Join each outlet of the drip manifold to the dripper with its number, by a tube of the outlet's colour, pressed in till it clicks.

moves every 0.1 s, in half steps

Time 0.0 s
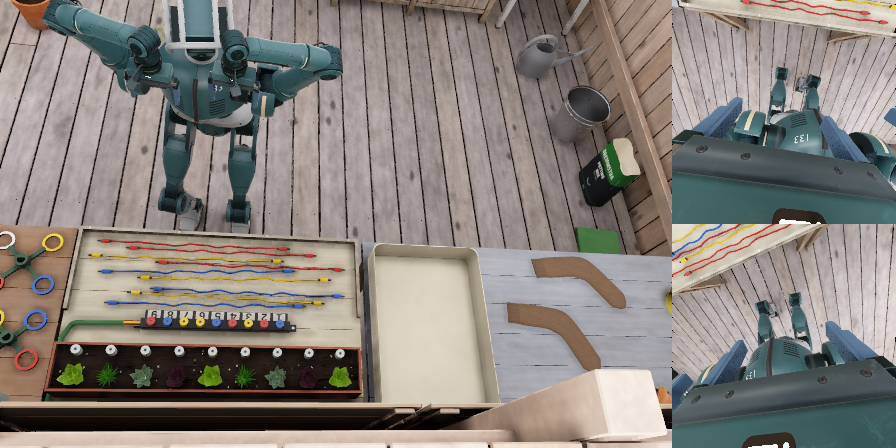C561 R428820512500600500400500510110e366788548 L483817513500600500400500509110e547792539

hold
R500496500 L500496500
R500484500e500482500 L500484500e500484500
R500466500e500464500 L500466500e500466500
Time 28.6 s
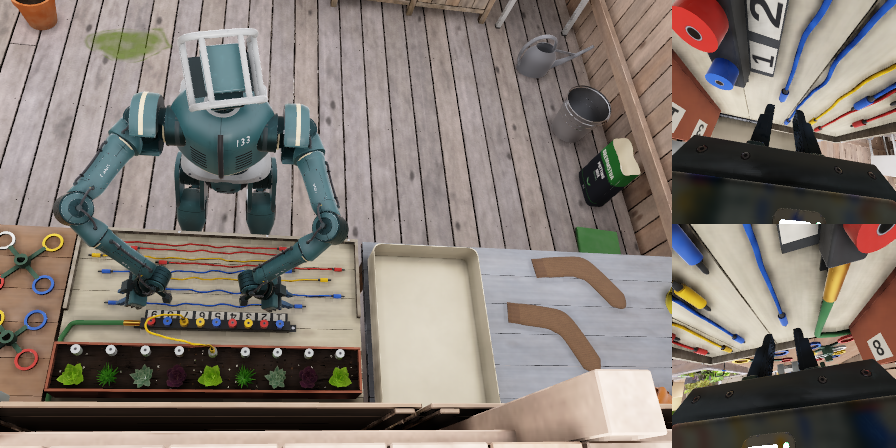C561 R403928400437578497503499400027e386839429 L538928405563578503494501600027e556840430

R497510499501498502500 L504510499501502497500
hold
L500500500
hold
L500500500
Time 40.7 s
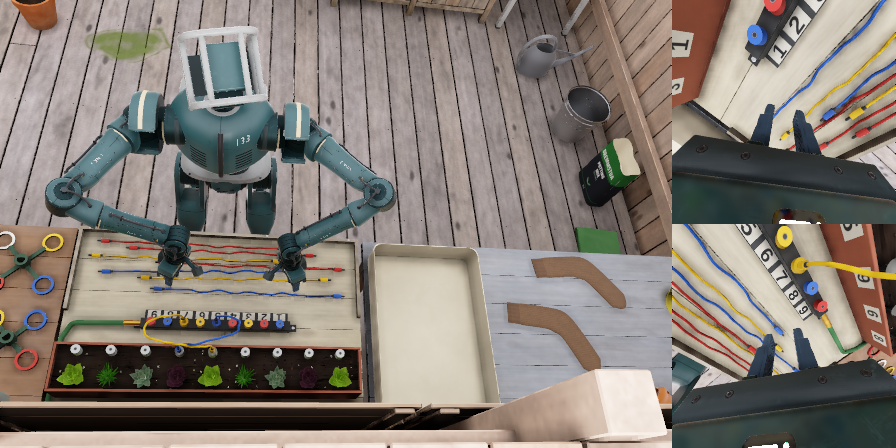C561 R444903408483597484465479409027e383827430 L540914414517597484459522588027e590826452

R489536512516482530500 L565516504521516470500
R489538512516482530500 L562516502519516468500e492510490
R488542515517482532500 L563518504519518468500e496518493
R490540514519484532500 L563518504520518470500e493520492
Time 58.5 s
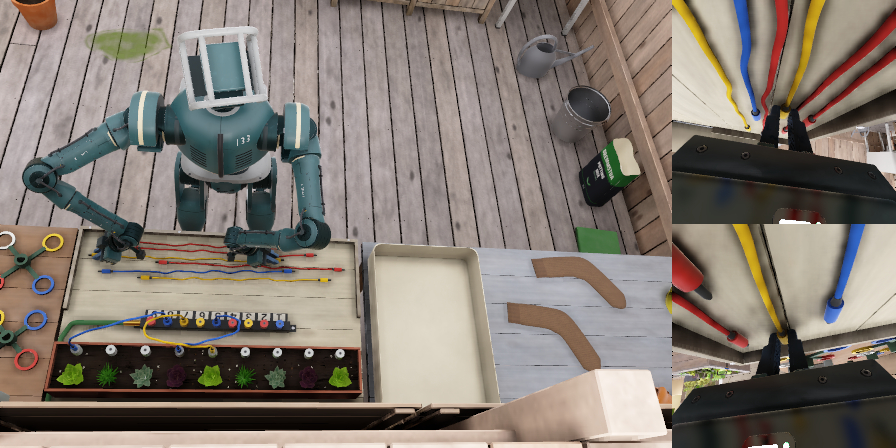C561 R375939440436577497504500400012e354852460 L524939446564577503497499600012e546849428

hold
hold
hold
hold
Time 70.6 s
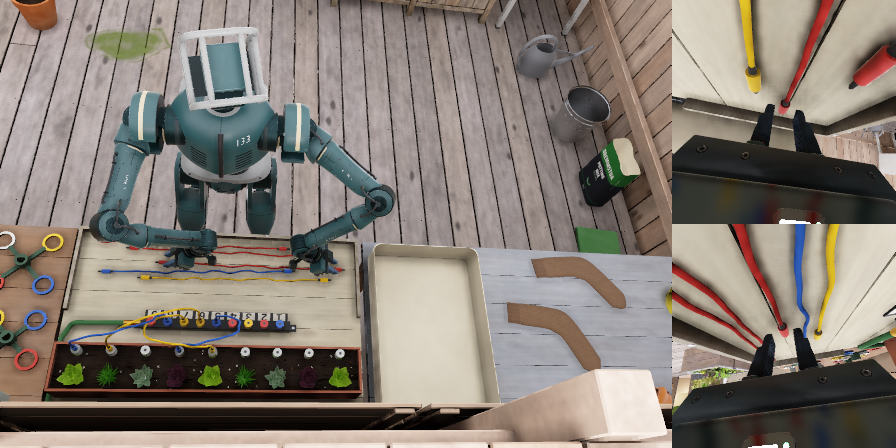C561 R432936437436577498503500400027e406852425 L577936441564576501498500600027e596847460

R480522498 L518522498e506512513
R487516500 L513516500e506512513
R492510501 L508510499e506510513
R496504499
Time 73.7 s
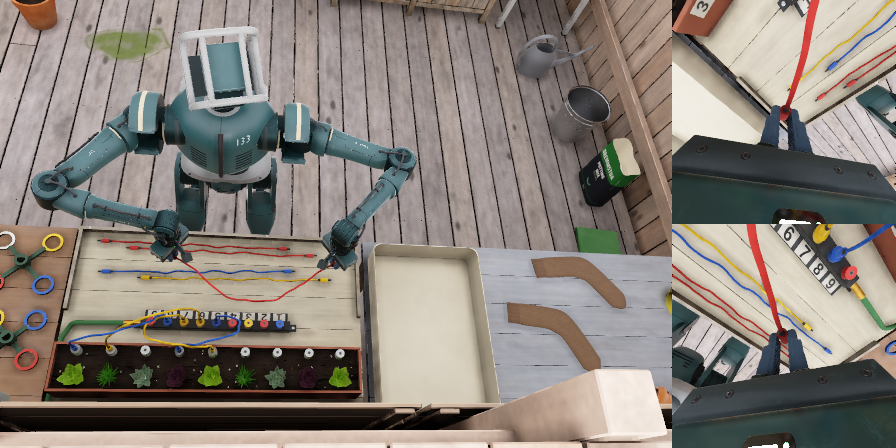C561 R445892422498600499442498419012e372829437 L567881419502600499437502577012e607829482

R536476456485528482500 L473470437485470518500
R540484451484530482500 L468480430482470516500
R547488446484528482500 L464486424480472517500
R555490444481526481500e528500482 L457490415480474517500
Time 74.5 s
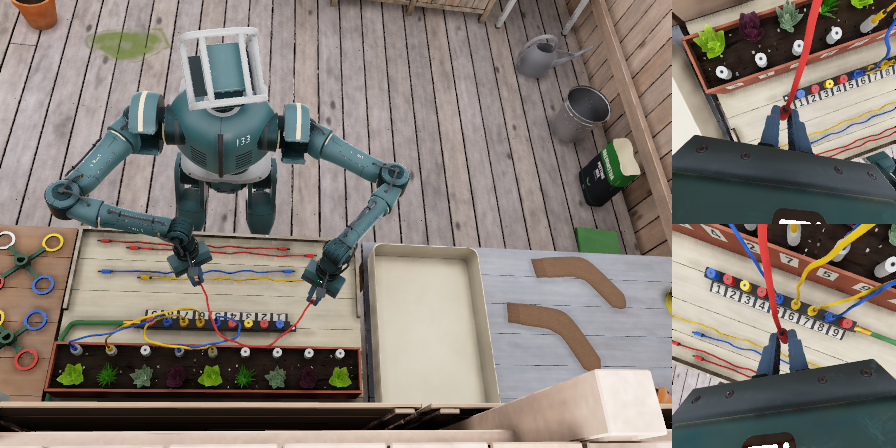C561 R468887399520593469416499445012e383830430 L548876385482593468413500549012e600827465

R582508449475506483500e554522473 L433506406473494513500
R582518454473504484500e554528478 L432514409471494514500e479510469
R576534458471504482500e551540483 L435526414472496516500e466528454
R564558464471502482500 L446538427471496514500
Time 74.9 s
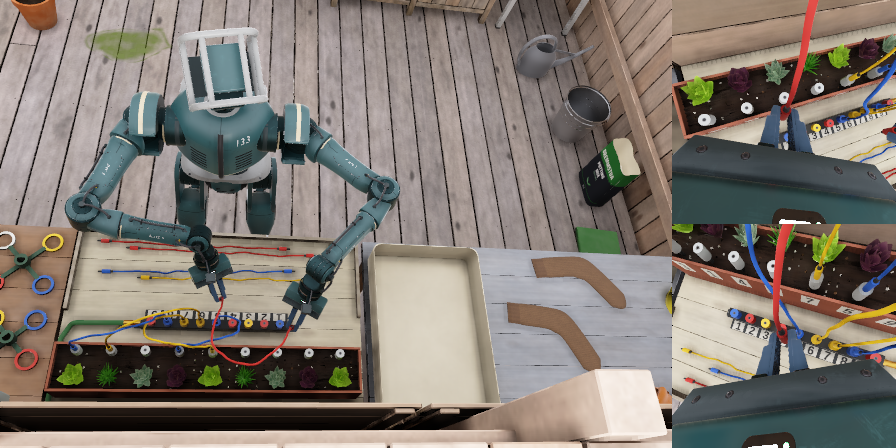C561 R485891389529583451414500449012e395836425 L534879366475582449411500545012e593830454

R548580473473500484500 L461556448471498514500
R525592487477500487500 L478564472475500513500
R509590495482500489500 L492562490480500509500
R502578499485500492500e501558515 L499554498485500505500
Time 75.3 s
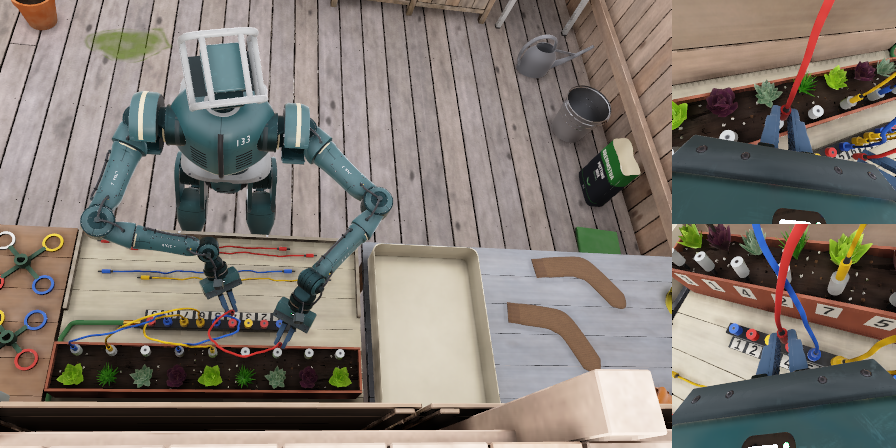C561 R492908386536570438414500450012e399852427 L528891358468570436410500544012e591839452

R499560503490500495500e500542513 L500540500489500504500
R501540502492500496500 L502528499493500504500
R498528501 L501518502
R500516500497500499500 L501510502498500501500
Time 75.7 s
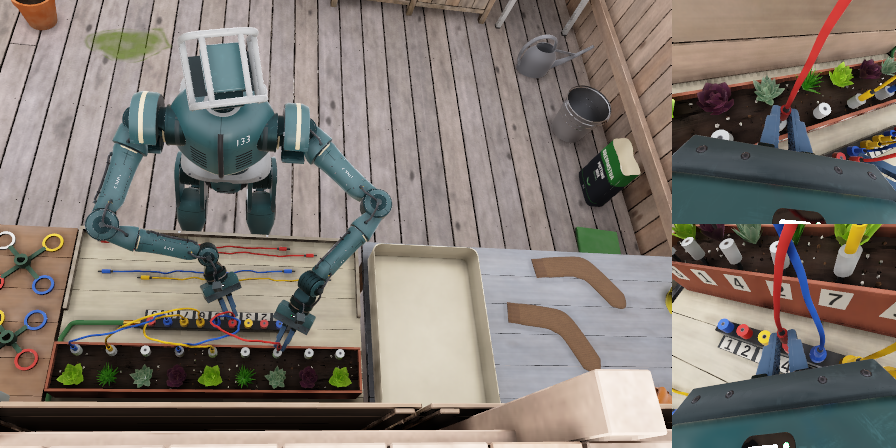C561 R492917386538565434414500450012e399859429 L528897358466565432410500544012e591844453

R500508500 L500506500
R500502500
hold
hold
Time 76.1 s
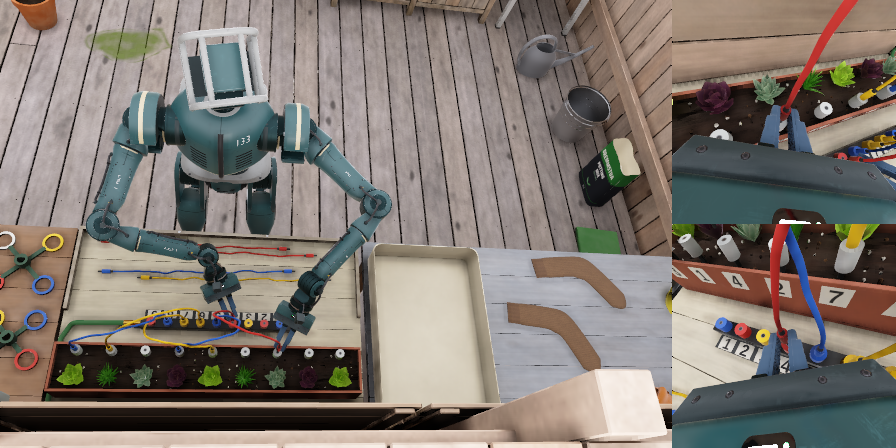C561 R492919386539565434414500450012e399860429 L528898358466564431410500544012e591844454

hold
R499506498497500499500 L500506500496500501500
R499510498 L500510500494500502500
R499512498497500497500 L500512500
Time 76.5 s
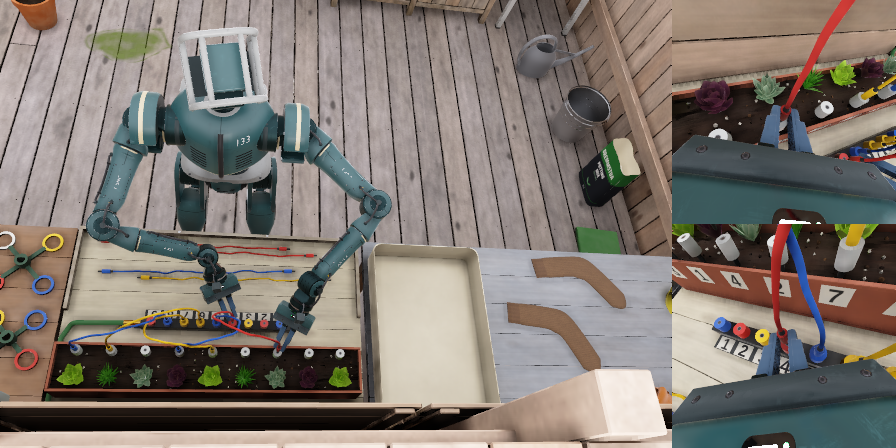C561 R492920386539564433414500450012e399861430 L528899358466563430410500544012e591845454

R499510498 L500510500496500501500
R497508499497500499500 L500510500
R499508498 L500510500
R500510500 L500510500
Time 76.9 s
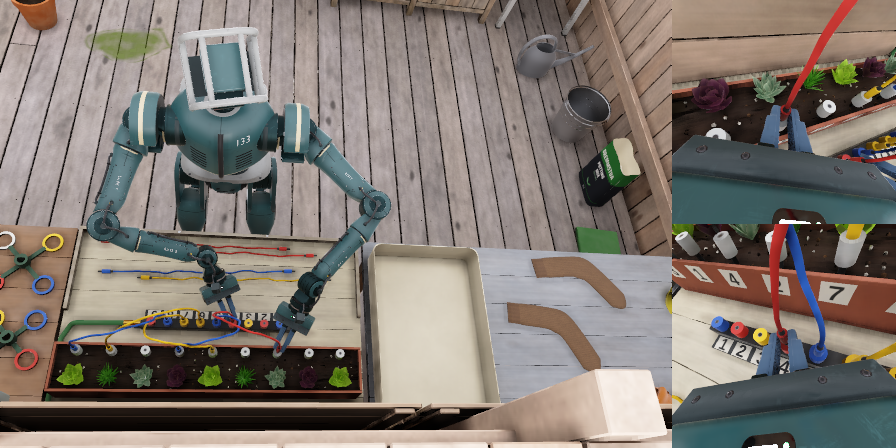C561 R492922385540562432414500450012e399863431 L528901358466562429410501544012e591847454

R500512500 L500514500
R500518500 L500518500
R500524500 L500524500
R500532500 L500534500
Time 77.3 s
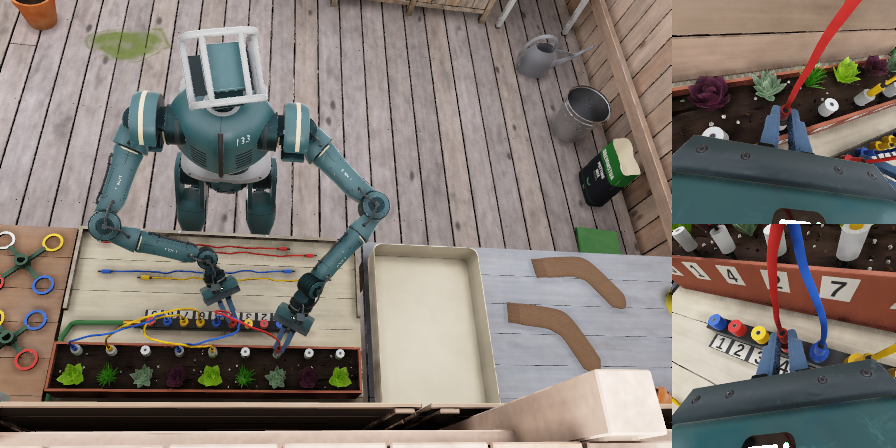C561 R492924385540561432414500449012e399865431 L528903358465561428410501544012e591849454

R500540500e509512503 L500542500
R499544498 L502546499
R499546498 L502550499
R498530501 L502540499
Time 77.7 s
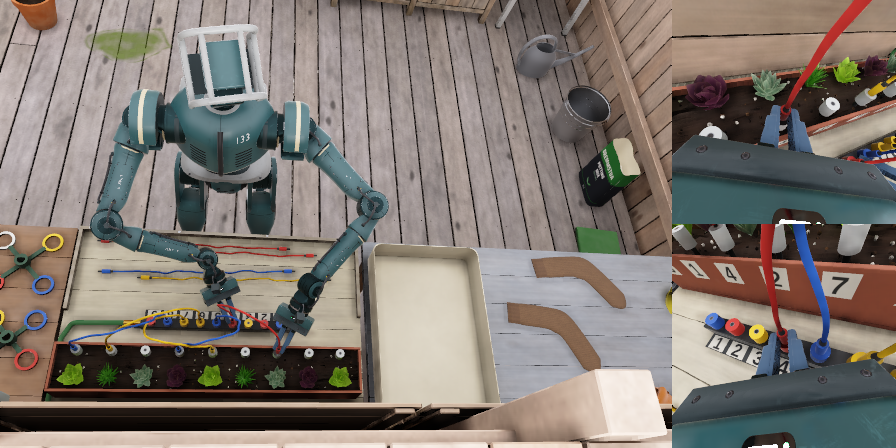C561 R492926385541559430414500449012e400867432 L528904358465558427410501544012e590851455

R498520501 L502528499
R498508501 L502516499
R498500501 L503508501
R498498501 L503506501
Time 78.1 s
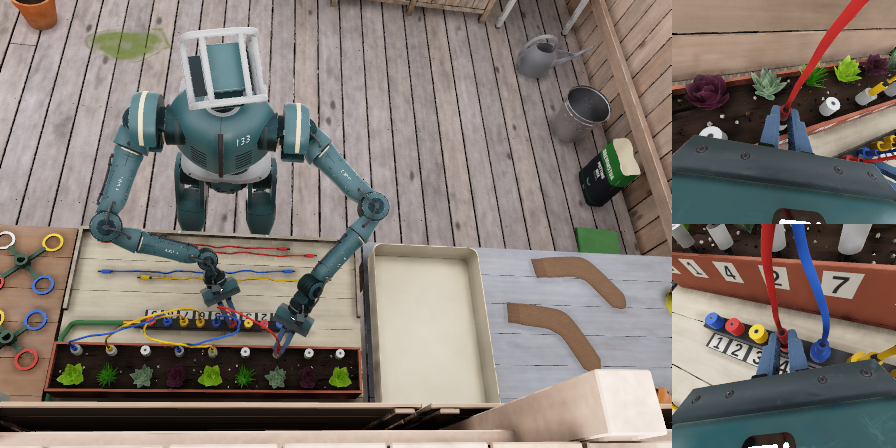C561 R492926385540561432414500449012e400866432 L528904358465560428410501544012e591850455

hold
hold
hold
hold
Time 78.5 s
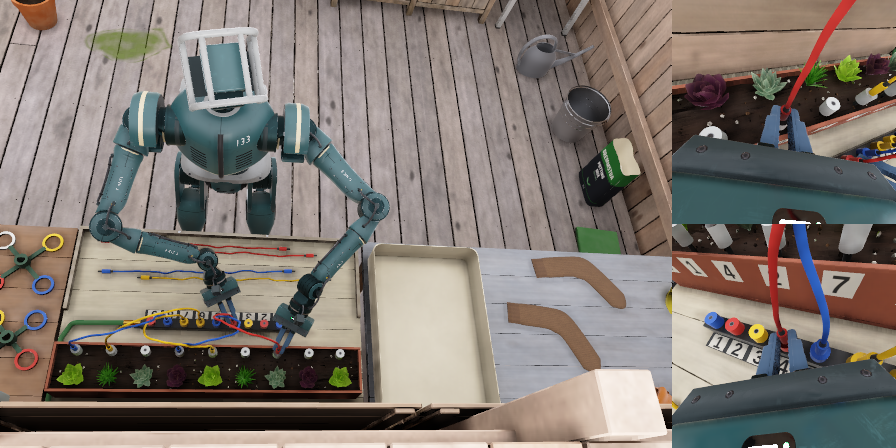C561 R492926385540562432414501449012e400865431 L528904358465561429410500544012e591849455

hold
hold
hold
hold
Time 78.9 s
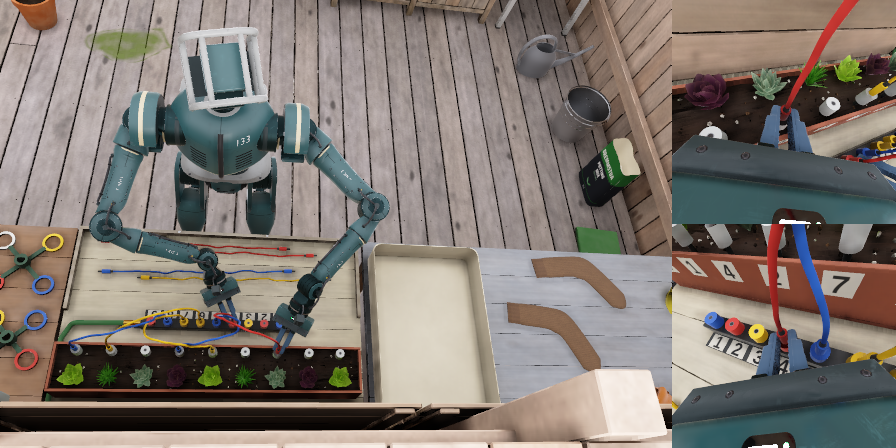C561 R492926385540562432414501449012e400865431 L528904358465561429410500544012e591849454

hold
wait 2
L501516502
L503526501
L503536501
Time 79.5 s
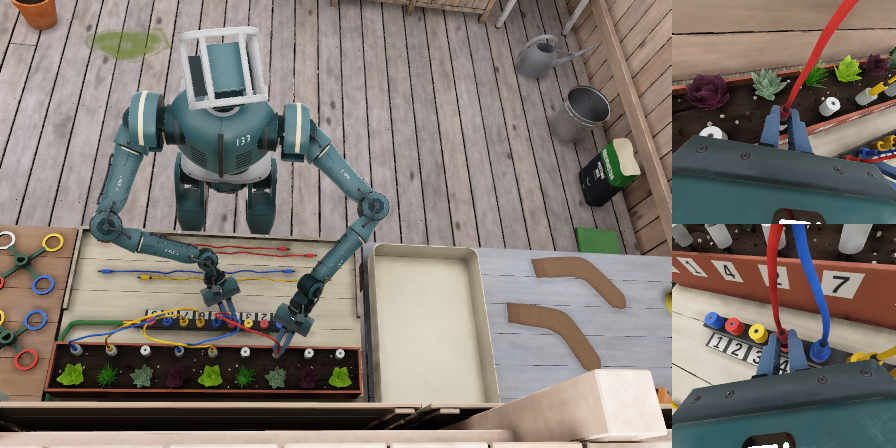C561 R492926385540562432414500449012e400865431 L528904358465560428410501544012e591850455

L503546501
L503552501506498498500e489512491
L503552503e492510494
L503540503
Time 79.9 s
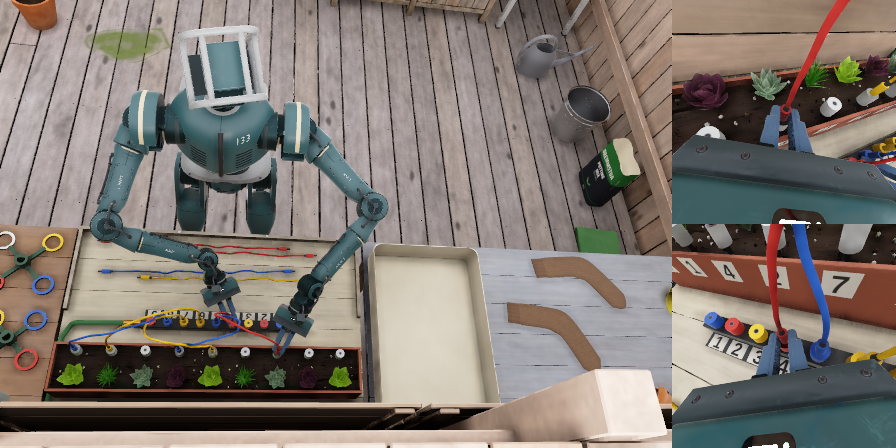C561 R492926385540562432414500449012e400865431 L528906358464557426410501544012e590851455

L503524503
L503510503
L503498503
L501494504
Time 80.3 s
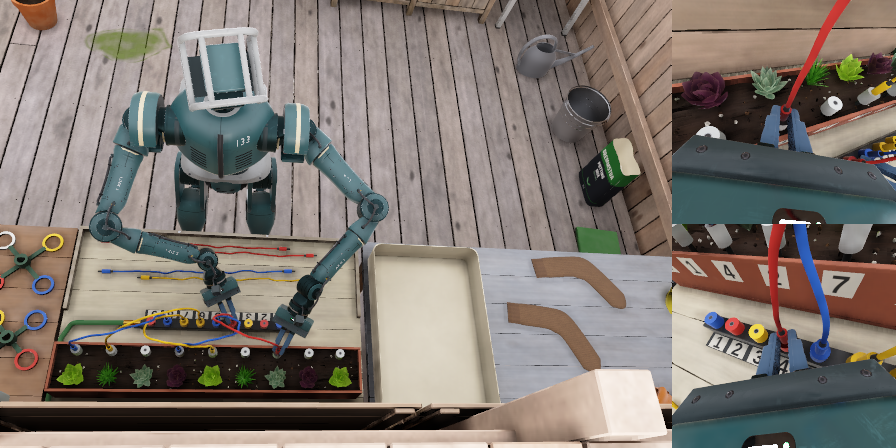C561 R492926385540562433414501449012e400865431 L528906358465561429410500544012e590850454

hold
hold
hold
hold
R498498501498502501515 L503494503500500500515
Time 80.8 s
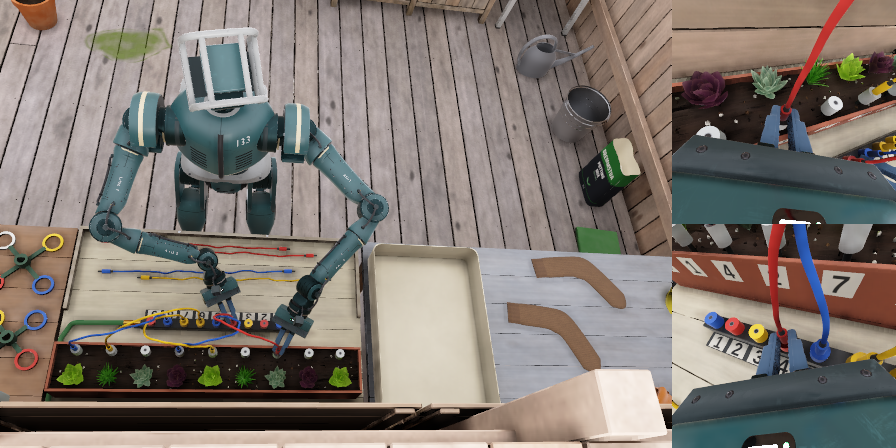C561 R492926385540562433414501449012e400865431 L528906358466561429410500544012e590849454

hold
R499498503500500500500
L501500502
hold
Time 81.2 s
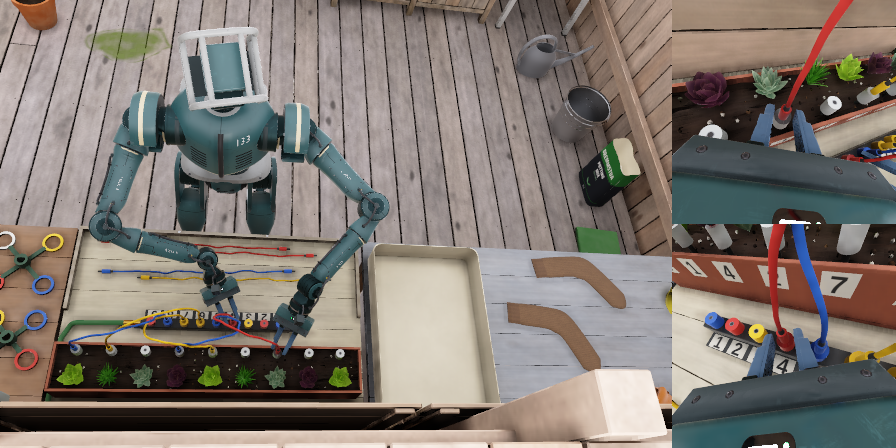C561 R491925385540562432414500450027e400865431 L528905358466561429410500544027e591849454

hold
R498494507 L503494508
R491486516 L508482518
R482474529 L513462527
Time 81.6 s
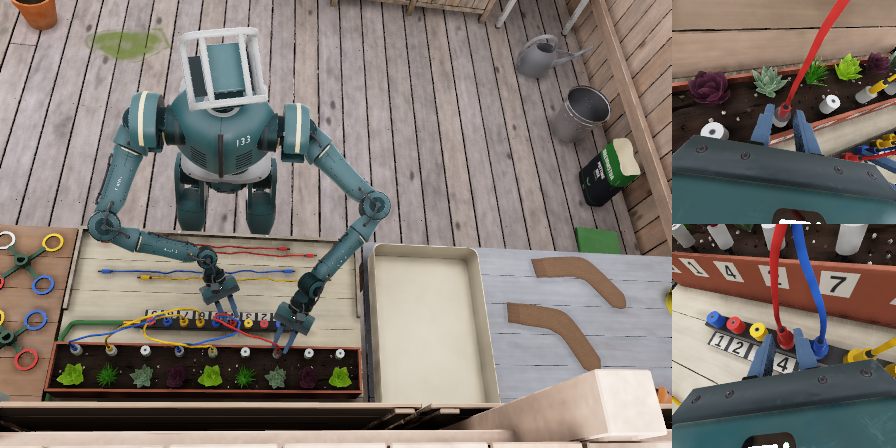C561 R491924387540562432414500450027e398865432 L529904360466561429410500544027e592848456

R478462541e469480502 L516440535
R475458544 L513418538
R473460545501500502500 L506406536
R471462546502498506500 L500412544503502497500
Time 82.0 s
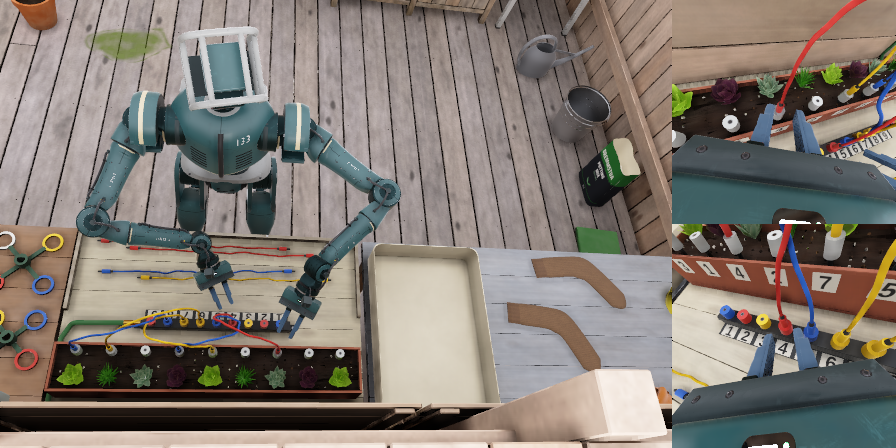C561 R486917395540562432414500450027e391861432 L531890367466561429410501544027e598841463

R468460542505494509500 L498432568506506492500
R463464540506492513500 L497460592508508487500e525468542
R461470534508490518500e472450497 L497488604511510484500
R455480530512488523500e472444497 L494510601515512480500
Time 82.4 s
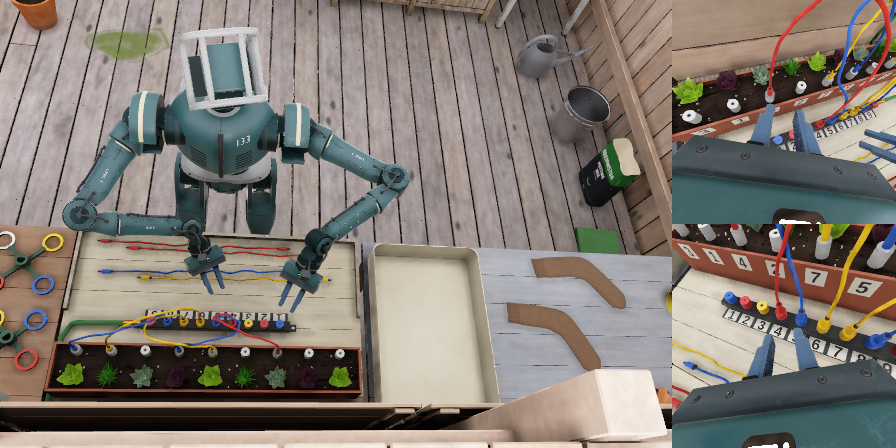C561 R478908404537568437417495445027e384853433 L531877385468568434413506548027e604834472

R448488526515484527500e469440502 L494524589517514475500
R439498525516484528500e465444508 L494532571520516472500
R436502522516482528500 L495534561520518472500
R437506519515482531500 L492536553520518472500
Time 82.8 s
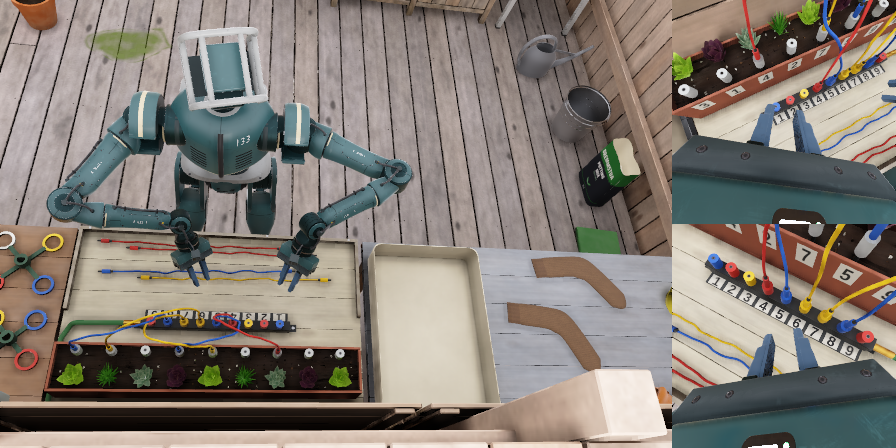C561 R465907409529581449426485434027e377841434 L529883401475581447420514559027e604833474

R437506519515482531500 L494534546520516470500
R436508517516484530500 L492534540520516470500
R436510517516484530500 L493534536518516473500
R436512517516482530500 L495536535518516473500
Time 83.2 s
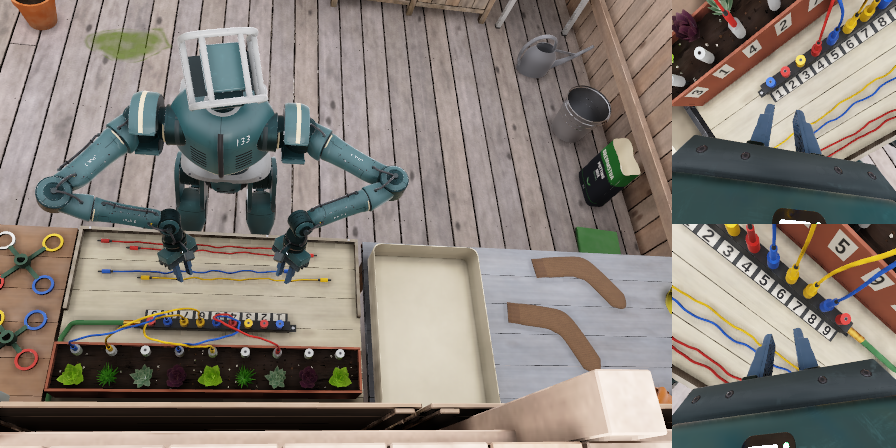C561 R452908413515591462440478423027e372834437 L528890410488591461432521570027e601833466

R436510517515482531500e489470510 L495536535520516472500
R434510516514484529500e489472510 L494534532520514472500
R436512515516484528500 L495534529518514473500
R436514515516482530500 L495536529518516473500
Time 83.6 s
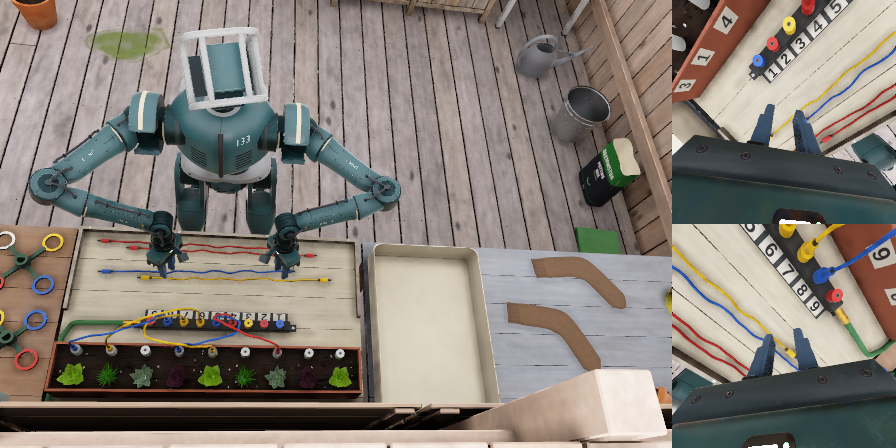C561 R438911417499596473455476414027e369829439 L527897417503597475445523580027e595833457

R436512515515482531500 L495536529518516471500
R436512515515482531500 L495536529518516471500
R436514515515484531500 L495534529518516473500
R436514517516484530500 L495536529520516472500e449508454
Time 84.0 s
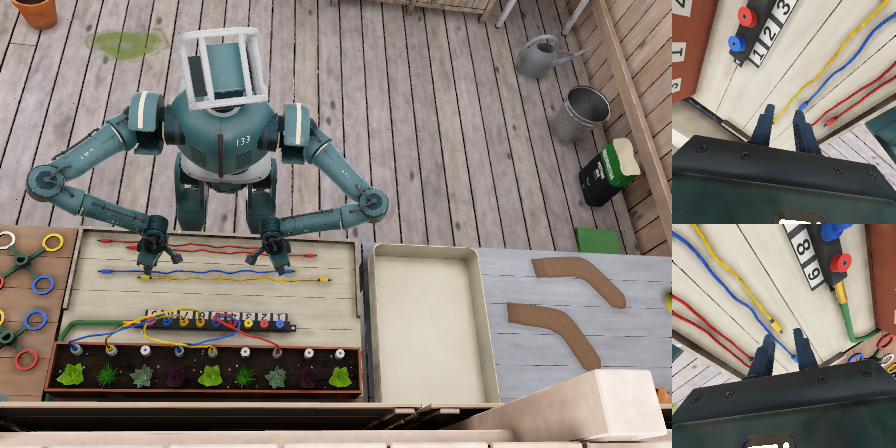C561 R426913420483597482471477407027e368827440 L526904423519597485458522588027e586835447

R436514515516482530500e497504503 L495536529520516472500e443508456
R436516515515482531500e491518505 L496536527518516473500
R436518515515482531500e489526506 L496538527518514473500
R436518515515482531500e493526504 L496540527518514473500
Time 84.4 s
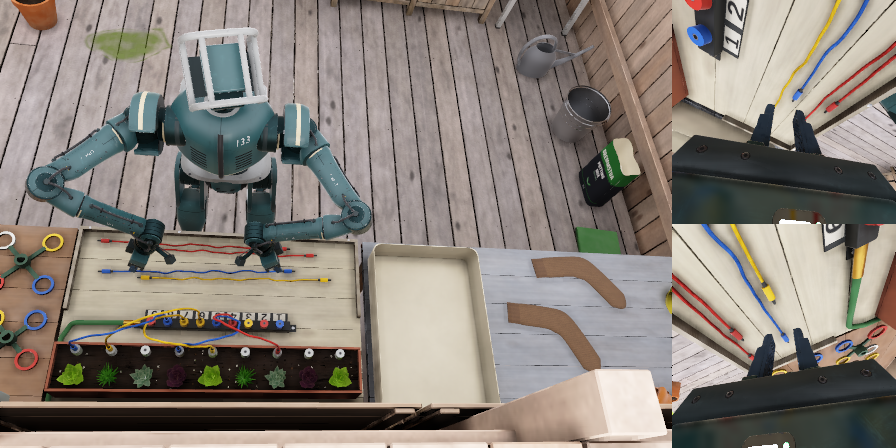C561 R410917424461592490490485402027e367830441 L525913429539592497474514595027e574838438

R437520513514484529500e498522501 L498542526518516473500
R443526513514484529500e499530503 L502544525518516473500
R449528511513484527500e504534499 L504544520515514476500
R458532508511488521500 L507544515513512481500
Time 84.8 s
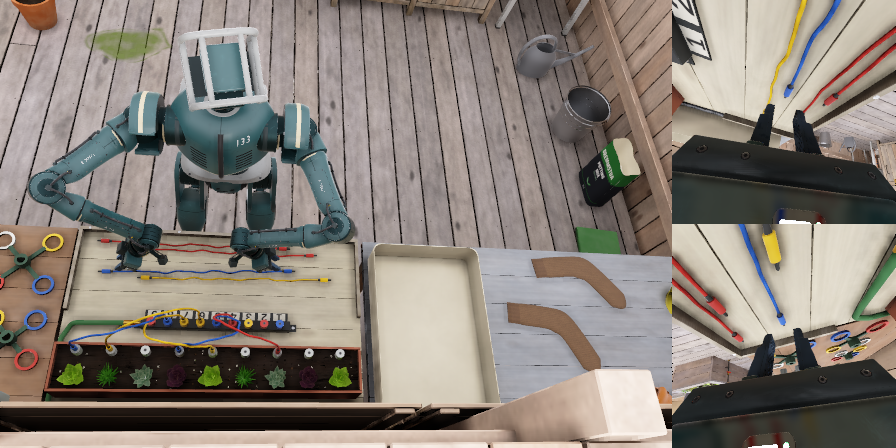C561 R398922426444582493504494400027e366836442 L525922435556583503487506599027e562845432

R472536503510490516500 L509542508509508484500
R483534499506492511500 L509534503507506489500
R491524499503496508500 L509524501504504494500
R496514499501498504500e503520501 L506514500503502497500
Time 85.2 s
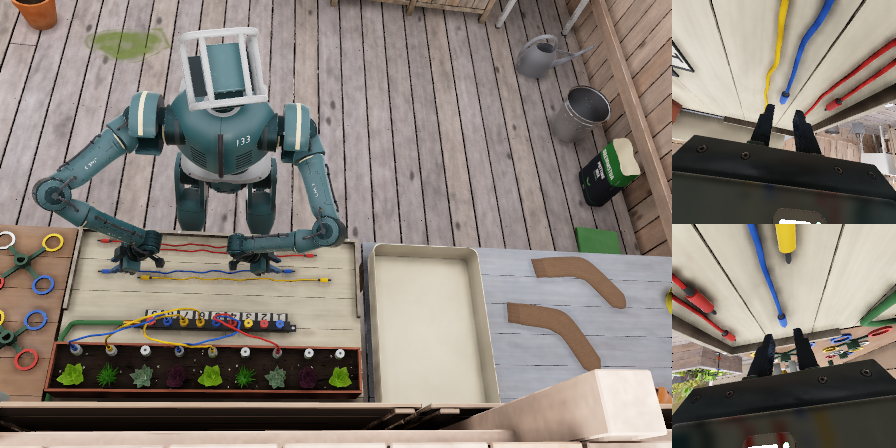C561 R393929426437577493510500401027e369840440 L527929436564577504492501600027e558850432

R498506501e496520508 L502506499
R498502501500500500500e494514508 L500502500
R500500500
R500500500
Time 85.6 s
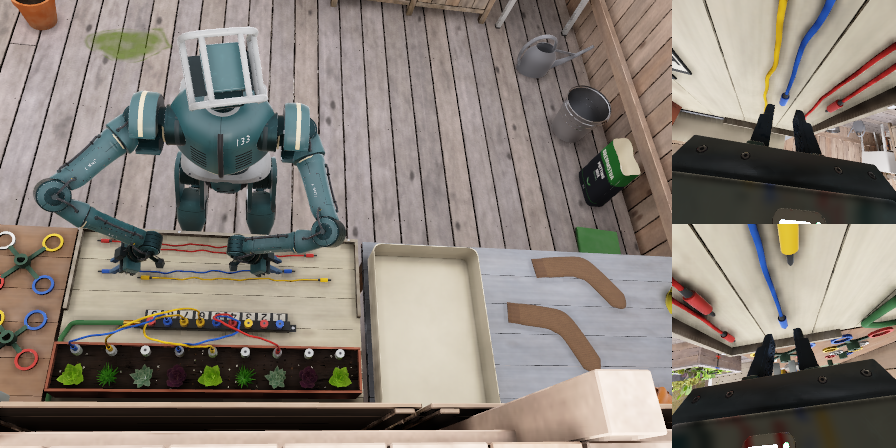C561 R393929426436577493510500401027e368843441 L527930436564577505493500600027e557850432

hold
hold
R493512498500502500500 L509512501
R485524499500504500500 L520524502500502500500
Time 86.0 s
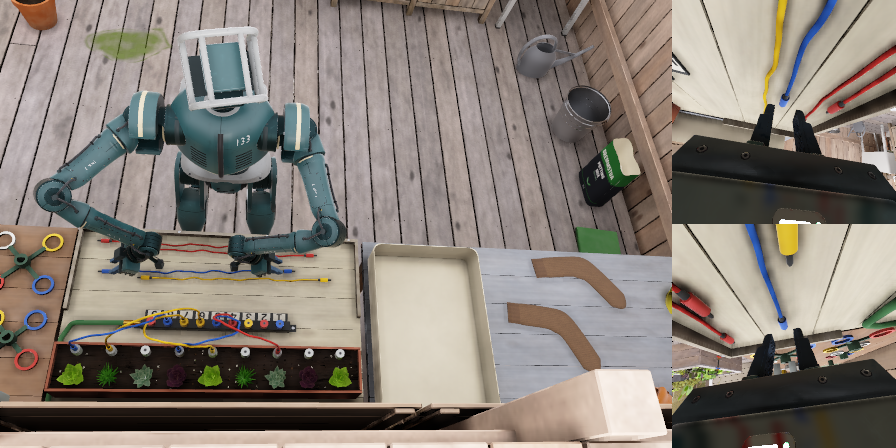C561 R392931426436577494510500400027e368843441 L528932436564577505493500600027e558850432

R478530499500504500500 L526530502
R478530499e491518511 L525530500
R478528499e490520514 L523526501
R480522498e491522516 L520522502
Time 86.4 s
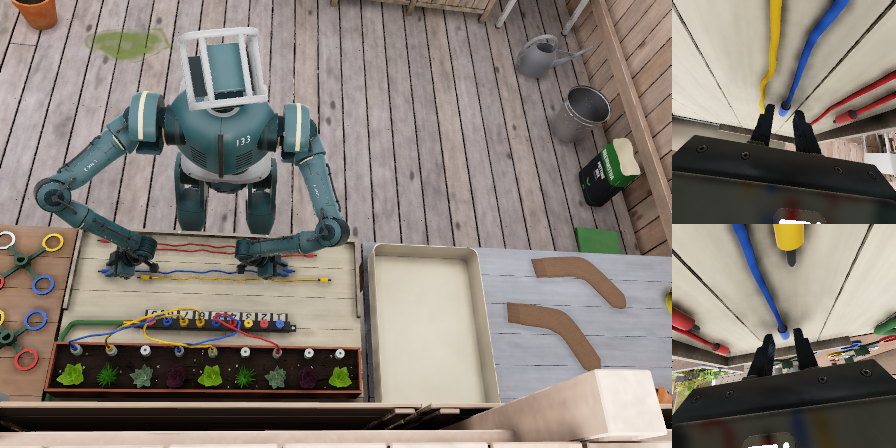C561 R387937426436577495508500400027e367847443 L534938436564577504493500600027e560853434

R487514498500500500500 L513514500
R492510501 L508510499
L504506501
hold
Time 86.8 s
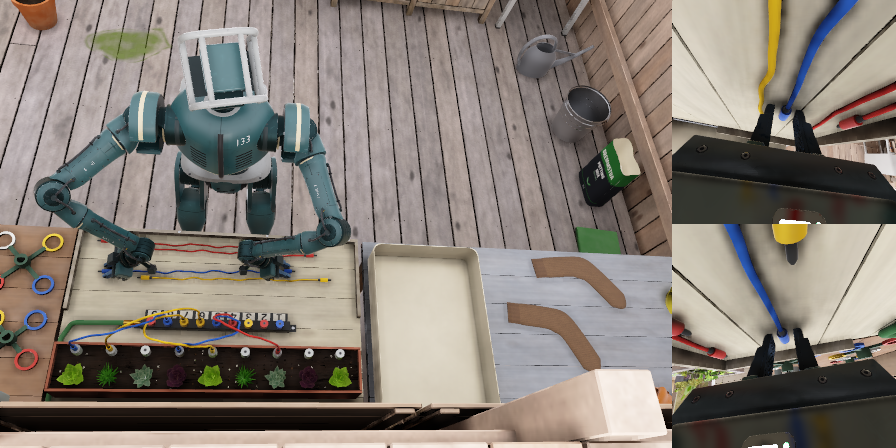C561 R386939426436577495508500400027e366848445 L535940436564577504493500600027e561854434

R500500500 L500500500
R500500500500500500473 L500500500500500500473
hold
hold
hold
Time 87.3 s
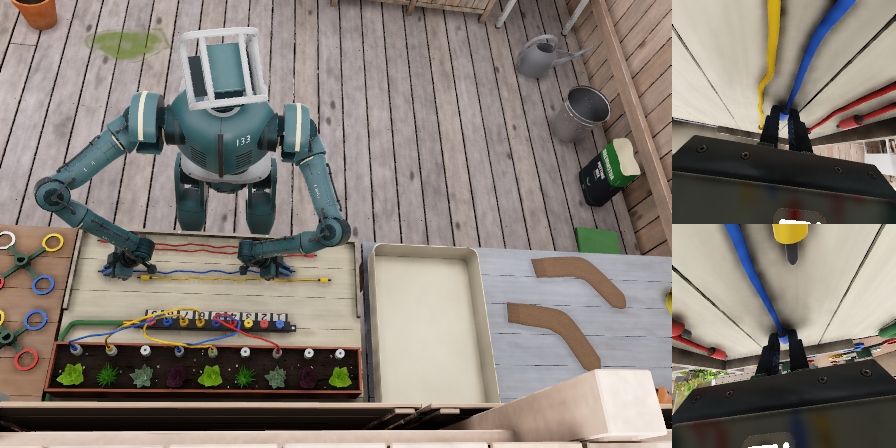C561 R386939426436577495508500400013e366848445 L535940436564577504493500600013e561854434

hold
hold
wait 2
R504484501501502496500 L500482500499498504500
R508464499501506489500 L500462500499496509500
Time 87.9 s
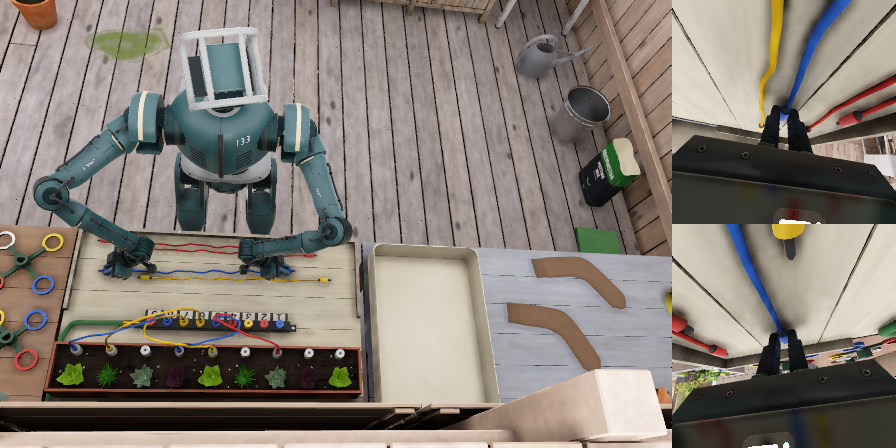C561 R386938426437577495508500400012e365848445 L535938436563577504493500600012e562853435

R514438497499510484500 L502436499497490516500
R519424500499514479500 L503420497496486520500
R526418496498520475500 L503410491496482525500e568436528
R533420491496524474500 L503406484492478528500e567436537
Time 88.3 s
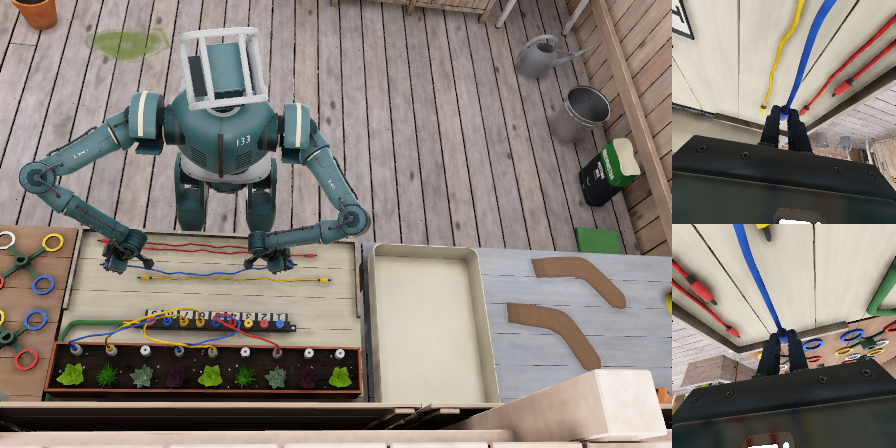C561 R391921425451587501495499400012e358839451 L536920435549587508482502598012e575842439

R539428489495526472500 L503410478492476528500e567440543
R540434487493528473500 L504416475490474527500
R540440487493528473500 L504420475489474525500
R542444486493528473500 L504422475489474525500
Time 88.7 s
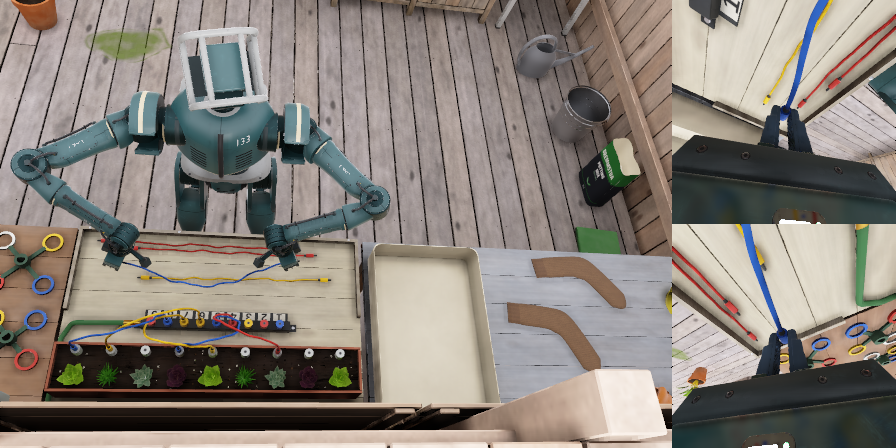C561 R400907422470595505474497403012e354834456 L537902430529595508463504593012e588831448

R543446484491528473500 L505426471489474525500
R545448483492528475500 L506430466489474525500
R551452481492528475500e502482499 L505436465489474525500
R556458477490528476500 L506440460489474523500
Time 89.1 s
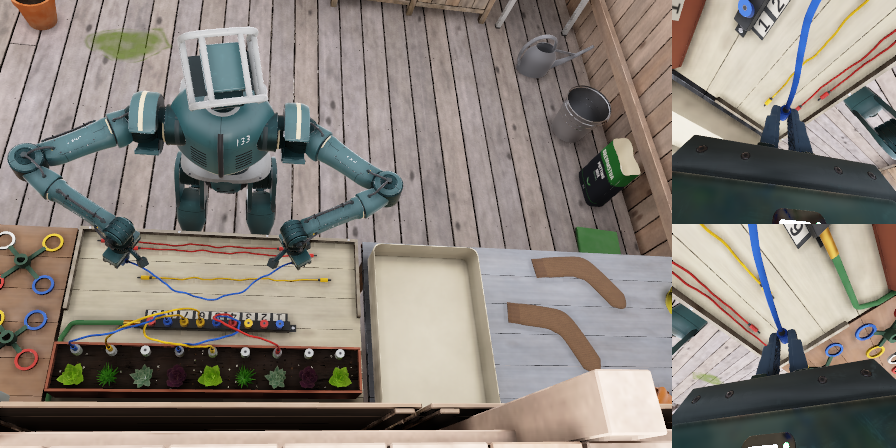C561 R410896419489599503454497411012e353831457 L538887423511599504445503583012e596826458

R559462476488528477500 L506448456486472522500
R563466475487530479500 L509456451485472520500
R568472471487530479500 L509466446485472518500
R576478468485530480500 L509472440483472518500
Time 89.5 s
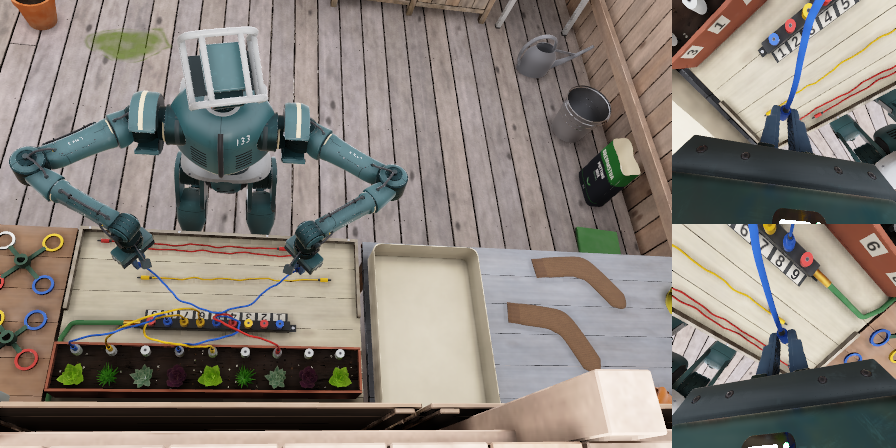C561 R424889413504600494435498424012e356829454 L540879412497600494428502570012e599825463

R585484465485530482500e534494457 L509480434482472516500e505496509
R595488464484528482500e545492447 L511488431482474516500e502496506
R604492463484524484500 L513492430482478515500
R609494466484520484500 L514494434481480513500
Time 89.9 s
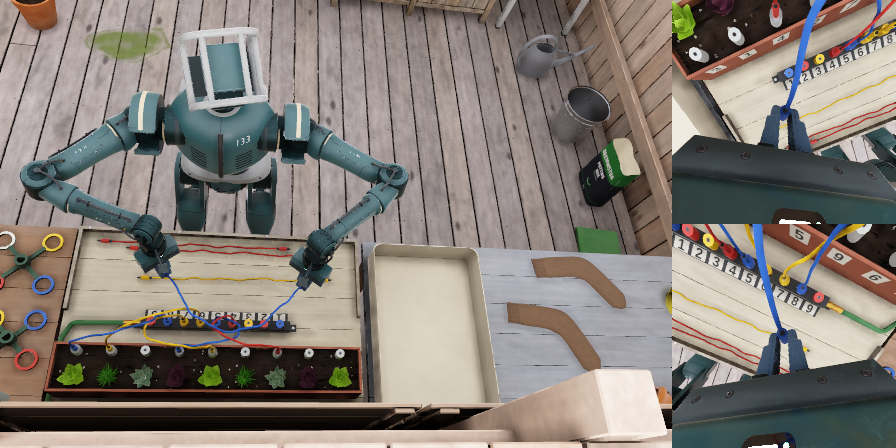C561 R445887405513597481422499438012e365828443 L542876397488597480417501556012e599825464

R610496470485516486500 L511496439483484512500
R609498472484512489500 L513496443485490511500
R611500471484510489500e584500449 L513498445484492510500
R611500473485506488500 L512500447484492510500e499506498
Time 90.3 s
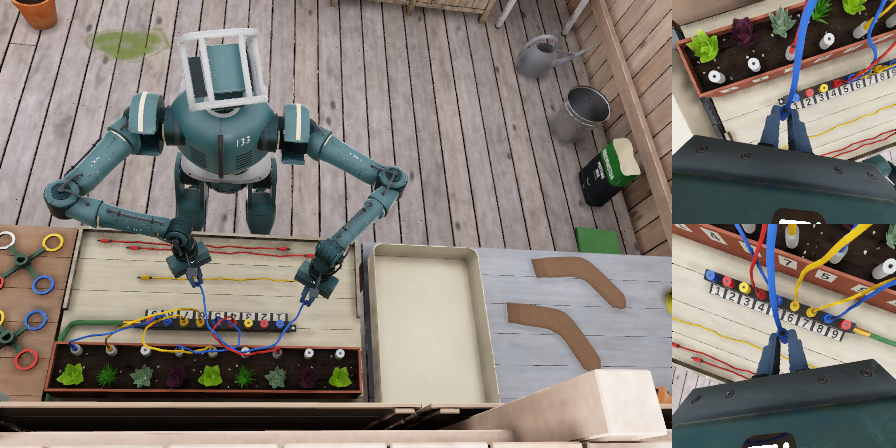C561 R468887399519593469416499445012e382829431 L545876385483593467412501548012e599827463

R609500474486504490500 L513502449486494509500
R610500476487504492500 L513500451485496507500
R610506476487504492500 L512506454485498507500
R610506476486502490500 L511504452485498507500
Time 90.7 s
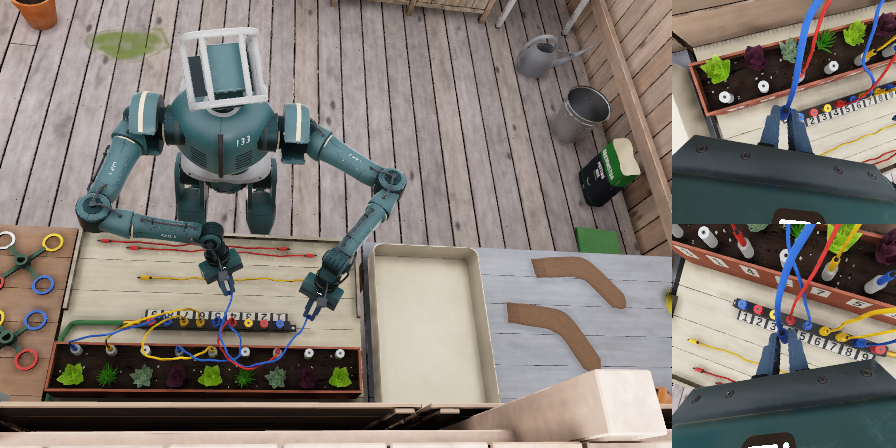C561 R492887394524588460415499448012e402831424 L548876375479588458411500546012e599828462

R611510478486502490500 L511506452485498507500
R608512476484502491500 L512508454484498508500
R608520476484502491500e597522499 L513514456484498510500
R604530478482500491500e595528506 L513520456482498510500
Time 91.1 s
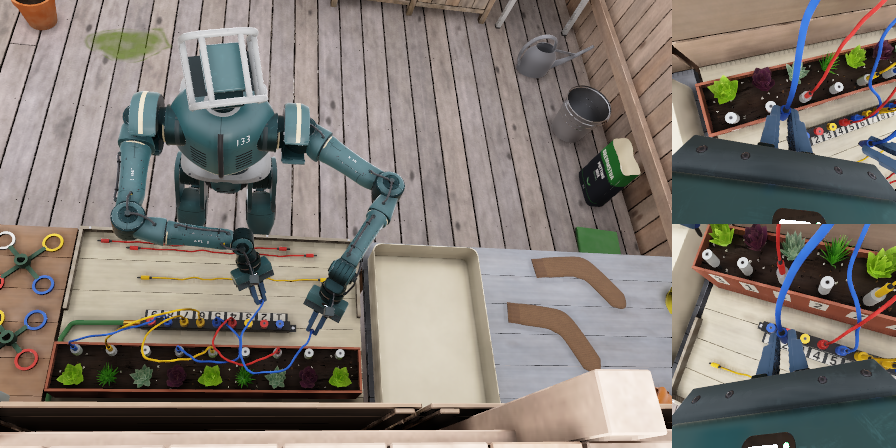C561 R515891390529582450414500449012e422835422 L550879365474582448411500545012e598831461

R592550480480500490500e584540512 L510534461480498511500
R575570483479502488500e565552516 L510548467478498510500
R547582489481502487500 L508556478480498509500
R521586493482500489500 L503558491482498508500
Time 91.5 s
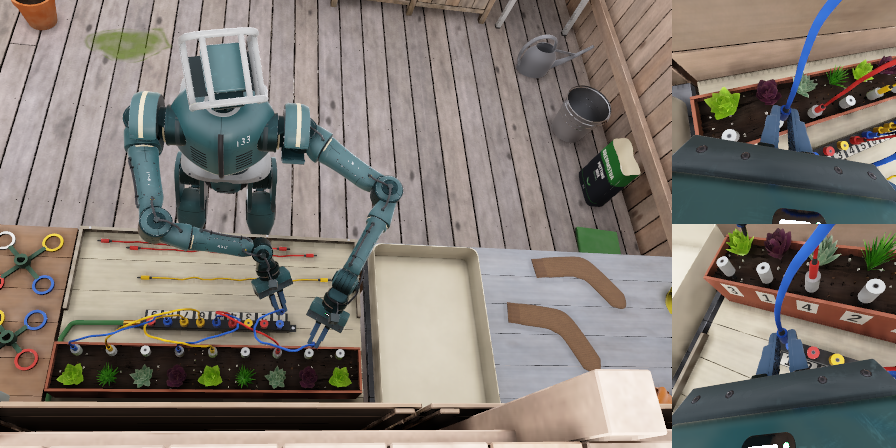C561 R530905387535571439413500450012e437845425 L552889359469571437410500544012e598837462

R503578497485498492500 L501552497485500507500
R497562499490500495500 L500540500489500506500
R498542501494500496500 L500528500493500504500
R498528501495500497500e502514506 L500518500e500502500
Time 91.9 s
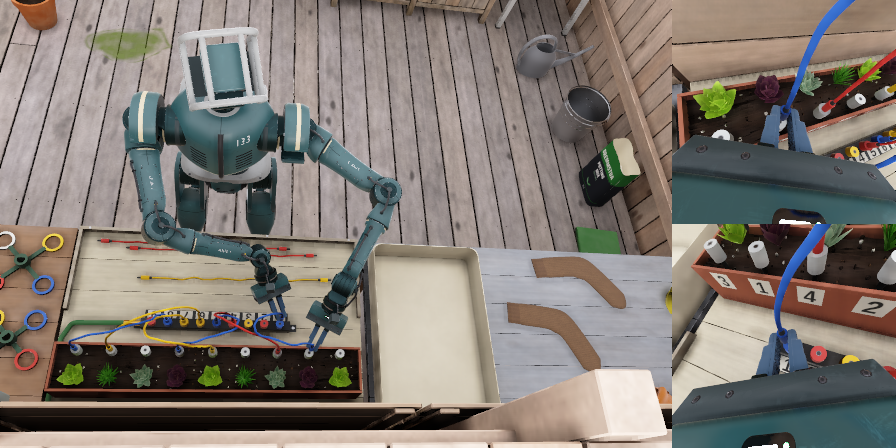C561 R530917387538565435414500450012e438856428 L552897359467565432410500544012e599842463

R497516499 L500510500498500501500
R499508498 L499504498
L500504500
R500502500
